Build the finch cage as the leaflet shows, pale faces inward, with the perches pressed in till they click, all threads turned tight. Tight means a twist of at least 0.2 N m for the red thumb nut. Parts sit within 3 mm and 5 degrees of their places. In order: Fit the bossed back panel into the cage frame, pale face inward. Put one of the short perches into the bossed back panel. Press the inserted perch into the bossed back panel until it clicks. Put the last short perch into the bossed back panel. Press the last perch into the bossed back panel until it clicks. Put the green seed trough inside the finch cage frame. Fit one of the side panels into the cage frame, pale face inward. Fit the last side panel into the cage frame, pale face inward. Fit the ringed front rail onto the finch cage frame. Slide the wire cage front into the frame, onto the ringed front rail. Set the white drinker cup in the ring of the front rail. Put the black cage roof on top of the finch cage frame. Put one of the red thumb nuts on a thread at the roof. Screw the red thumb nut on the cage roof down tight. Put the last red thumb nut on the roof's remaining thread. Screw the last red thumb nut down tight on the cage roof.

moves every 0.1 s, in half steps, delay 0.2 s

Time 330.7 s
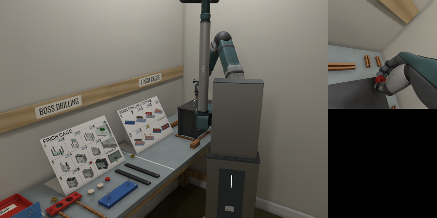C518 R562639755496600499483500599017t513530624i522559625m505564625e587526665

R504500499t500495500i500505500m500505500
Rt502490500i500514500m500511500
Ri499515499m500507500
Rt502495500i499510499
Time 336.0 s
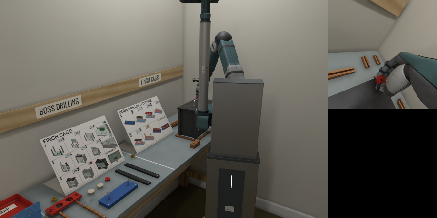C518 R562639755484599499500501600016t510530623i522558625m504564625e588526665

Rt500499500i500501500m500501500
Rt500497500i500503500m500503500
Rt500495500i500505500m500505500
Rt503490500i500514499m500511500
Rt504493500i499514499m500506500
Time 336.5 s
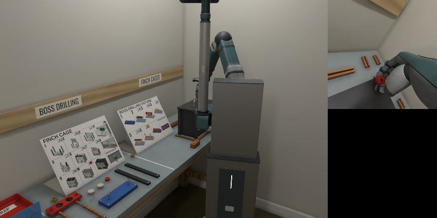C518 R563639755484599499500501600021t509528624i522561626m504566625e588526665

Rt504497501i499509500
Rt503500501i499501500
hold
Ri500498500
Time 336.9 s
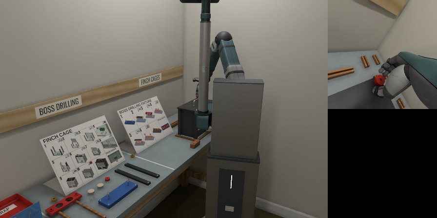C518 R563639755484599499500501600040t513520624i522575625m504574625e588526665

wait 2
R500480500t501496500i500504500m500504500
R500460500
R500440500
R501430498
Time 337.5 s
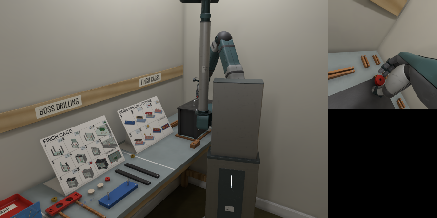C518 R563638755484599499500501600039t515519625i521574625m504574625e588525664

R500432500
R500444500
R500468500
hold
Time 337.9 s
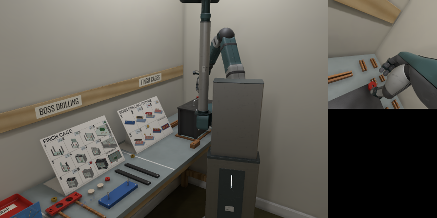C518 R563624755484599499500501600046t515516625i521577625m504577625e590520657

hold
hold
hold
hold
B494500505
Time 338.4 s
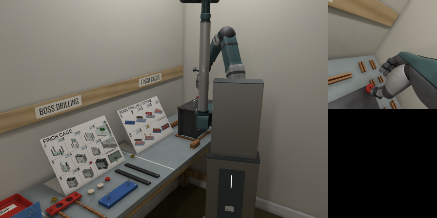C518 R563620755484599499500501600046t515516625i521577625m504577625e590519656

B482500513
B469499524
B457499533
B448498539
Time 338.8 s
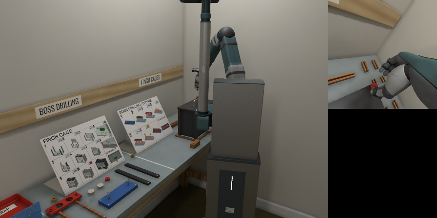C518 R558621751484599498498502600046t515516625i521577625m504577625e589519653

R501500498 B441498543
B436497547
R499498497 B435497548
B436497547
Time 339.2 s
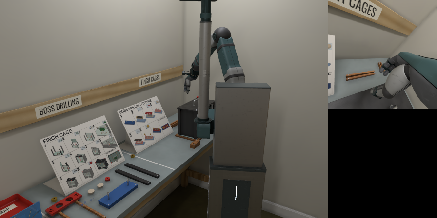C518 R535620722485599496486501599046t515516625i521577625m504577625e578519631

B440498543
B447498539
B456498533
R500502503 B467499525
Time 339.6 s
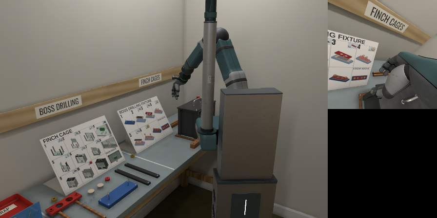C518 R514620687485599495472501596046t515516625i521577625m504577625e569519602

R502502504 B480499514
R503502505 B492500505
hold
hold
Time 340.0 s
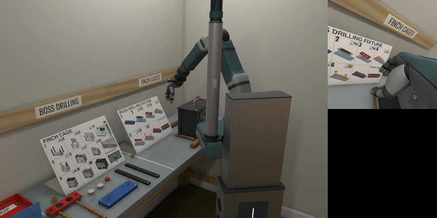C518 R506620669486599494466501594046t515516625i521577625m504577625e565519585

hold
hold
hold
hold
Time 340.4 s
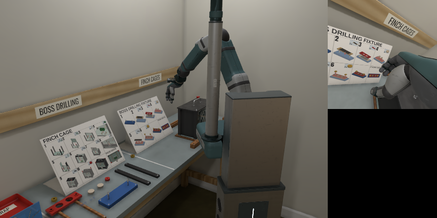C518 R506620669486599494466501594046t515516625i521577625m504577625e565519585

R482514475501492498500
R461530447501484498500
R445540429501480498500
R438546421501478498500
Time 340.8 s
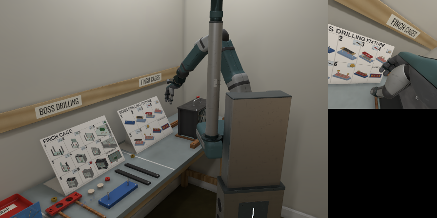C518 R504622666486599494463501593046t515516625i521577625m504577625e565519584

R437548417503476497500
R436546414503474497500
R436546414501474498500
R434548414501476498500
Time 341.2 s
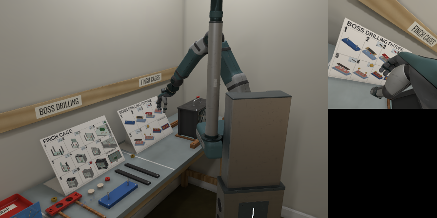C518 R491632650489599493447500585046t515516625i521577625m504577625e559520582

R434548414501476498500
R435548412501476498500
R435546412501476498500
R435546412501474498500
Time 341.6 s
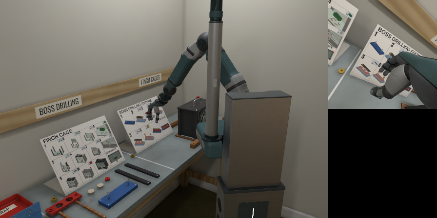C518 R478642632492599493433500574046t515516625i521577625m504577625e550523580

R435548412501474498500
R435548412503476500500
R436548411503476500500
R435546412503476500500
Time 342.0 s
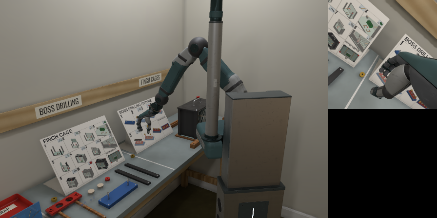C518 R465652614495600493420501560046t515516625i521577625m504577625e540529578

R438546412501476498500
R438546412503476500500
R438548412503476500500
R438548412503476500500
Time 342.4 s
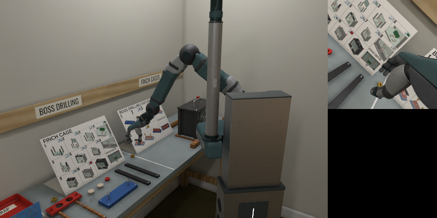C518 R452662597498600494411501545046t515516625i521577625m504577625e529536573

R438546412503476500500
R438546412504476501500
R438546412504476501500
R439546416506476499500
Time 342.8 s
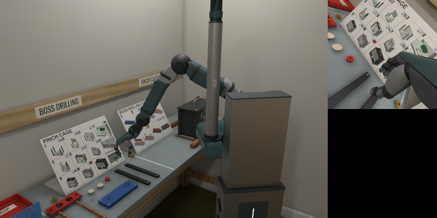C518 R439672579499600496404501528046t515516625i521577625m504577625e518546566

R449540427506480499500
R460530441503484500500
R478516467502492501500
hold
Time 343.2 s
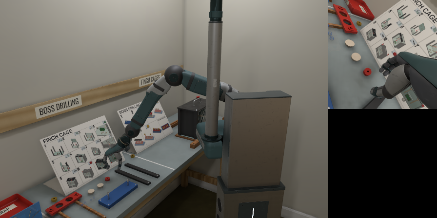C518 R427682563501600500401501512046t515516625i521577625m504577625e510558558

hold
R500498500
R497502497
R485512493500498500500
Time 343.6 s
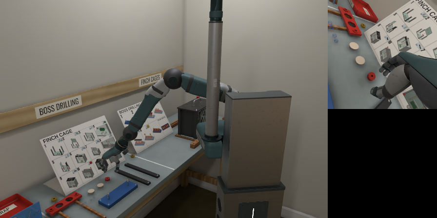C518 R425683560500600500400500510046t515516625i521577625m504577625e509561556

R473526488
R473536488500498500500
R482540490
R493534496
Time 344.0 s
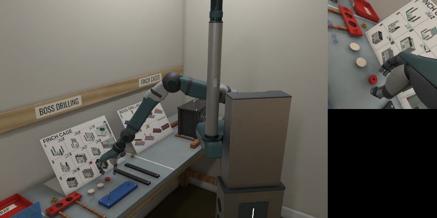C518 R421687558500600500400501509046t515516625i521577625m504577625e507565555

R498526499
R500514500
hold
hold
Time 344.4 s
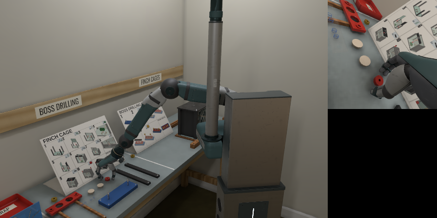C518 R420694558501600500400501508046t515516625i521577625m504577625e505573555

hold
Rt500514500i500488500m500488500
hold
Rt500513500i500488500m500488500
Rt500502499i500499500m500499500
Rt500505498i500497499m500499499
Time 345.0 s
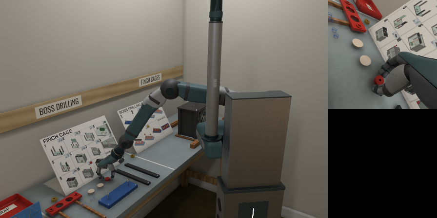C518 R420694558500600500400500508028t515526625i521568625m504569625e505573554

Rt501510497i499495498m500498499
Rt501511497i499493498m500497499
Rm500496499
Ri500493498
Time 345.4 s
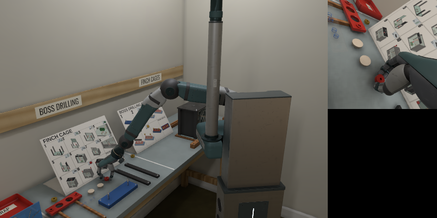C518 R420694558500600500400500508020t515530624i521565625m504566625e505573554

Ri500492498
Rt501510497
R500484500
R503456500t501511497m501496498
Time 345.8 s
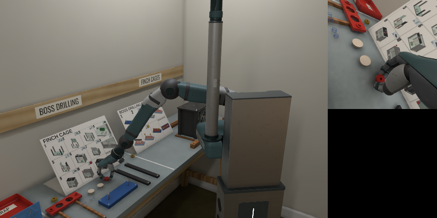C518 R420694558500600500400500508019t515531624i521565625m504565625e505573554

R517438514499504502500
R542440537499510502500
R564450558497516500500
R576460568496518499500
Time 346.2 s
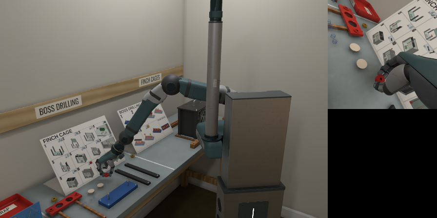C518 R421686559500600500400500509019t515531624i521564625m504565625e507566555

R579464571496520499500
R581466572497520500500
R581466572497520500500
R581466575498520499500
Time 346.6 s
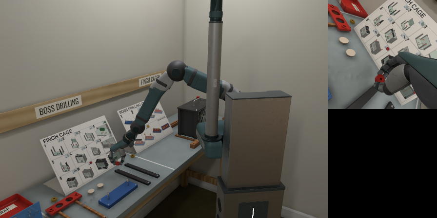C518 R436677572499600497402499522019t515531624i521564625m504565625e514552561

R581466575498520499500
R581468575498522499500
R579468573498522499500
R579466573498520499500
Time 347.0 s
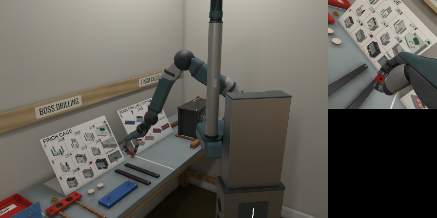C518 R452670586498600496407499536019t515531624i521564625m504565625e523541568

R581466575501520498500
R581466575501522498500
R582466573501522498500
R582466573501522498500
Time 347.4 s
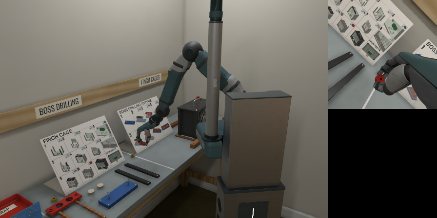C518 R469662601497600496414500550019t515531624i521564625m504565625e534532574

R581466575501522498500
R581468575501522498500
R581468575503522497500
R581466575503522497500
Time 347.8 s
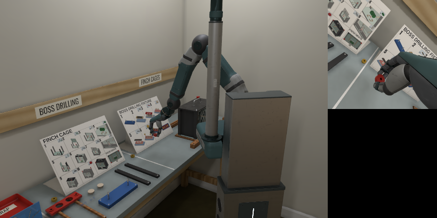C518 R486655616496600496423499564019t515531624i521564625m504565625e545525578

R584466574503522497500
R584466574503522497500
R582466573503522497500
R581466575503522497500
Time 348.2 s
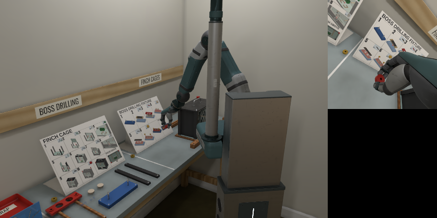C518 R502648631497600498434499575019t515531624i521564625m504565625e557520580

R584466574503522497500
R584466574500522497500
R584466574500522497500
R582466573501522498500
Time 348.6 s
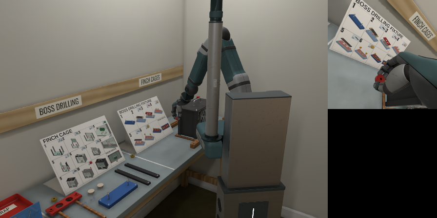C518 R519641645498600500447499585019t515531624i521564625m504565625e566517581

R582466573501522498500
R584466574501520498500
R585466573501520498500
R585468573501520498500
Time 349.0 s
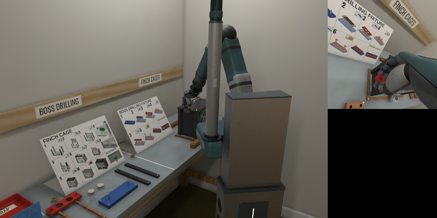C518 R536634660499600500462500592019t515531624i521564625m504565625e574515582

R572486560500518500500
R548518539500512500500
R526530522
R512518507
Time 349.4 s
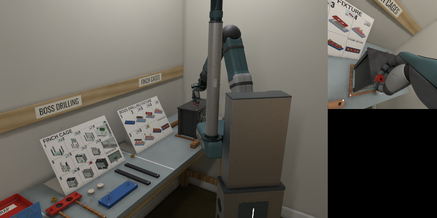C518 R552628675500600500475500597019t515531624i521564625m504565625e579516585

hold
hold
R502500501
R495504503
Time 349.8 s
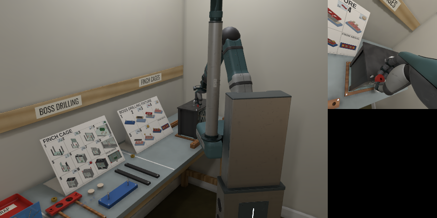C518 R555632677500600500478500597019t515531624i521564625m504565625e579518589

R484508507502500501500
R480512509500500503500
R481516508500500503500
R489514504
